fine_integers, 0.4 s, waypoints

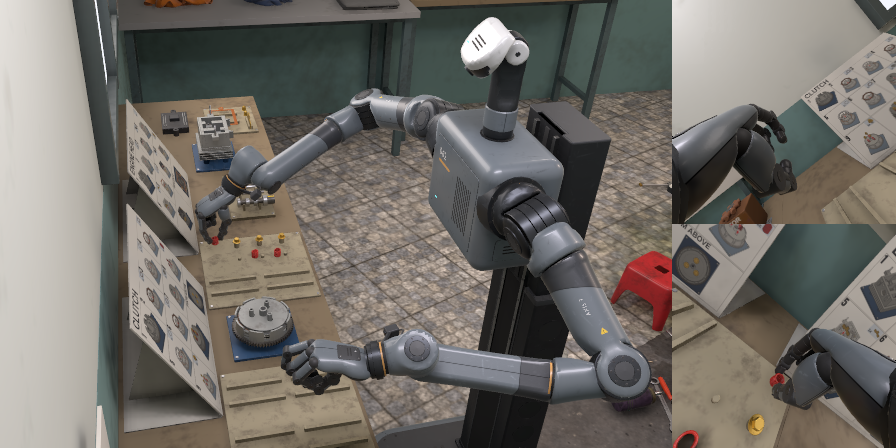R 597 -393 42, 0 1 -100, 100 5 0, 5, tips 16 30 123, 25 58 125, 6 45 63, -14 43 56. L 529 306 198, 64 -12 -75, -74 14 -66, 13, tips 17 -26 108, 26 -67 110, 6 -44 75, -13 -40 67. Base. Camera 731 1221 1154, -23 -80 -55, -97 25 4
59695,-39299,4189,-21569,-22746,-173,524,1639,3005,12343,2451,5835,12498,560,4524,6304,-1359,4308,5606,52887,30620,19774,-16531,19901,-7466,1320,1722,-2571,10805,2578,-6705,10951,560,-4378,7497,-1309,-4010,6669,0,0,0

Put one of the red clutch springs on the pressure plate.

56593,-25268,9432,-21099,-23141,-131,0,1863,3811,12142,2355,4982,12209,560,4533,6306,-1339,4319,5608,52863,30661,19789,-16531,19900,-7469,1322,1716,-2584,10804,2603,-6707,10948,560,-4379,7507,-1330,-4009,6590,-1,2,0
